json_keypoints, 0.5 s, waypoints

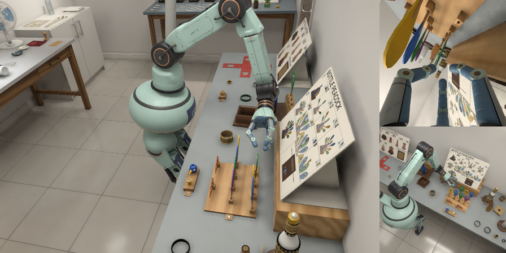R 416 -340 927, -1 -91 -40, 100 -1 0, 31, tips 0 -24 146, 20 12 146, -20 12 147. Base. Camera 400 -1211 1650, -23 77 -59, 97 23 -8
{"arm": {"points": [417.6, -230.4, 975.8, 390.8, -339.9, 927.3, 441.9, -340.4, 927.2], "thumb": [0.0, -23.5, 146.1], "index": [20.3, 11.9, 146.4], "middle": [-20.4, 11.8, 146.7]}, "base": [0.0, 0.0, 0.000]}

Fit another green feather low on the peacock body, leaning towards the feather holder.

{"arm": {"points": [410.4, -309.9, 936.2, 384.4, -419.5, 887.6, 435.6, -419.6, 887.4], "thumb": [0.0, -23.6, 146.1], "index": [20.4, 12.0, 146.3], "middle": [-20.5, 11.7, 146.6]}}
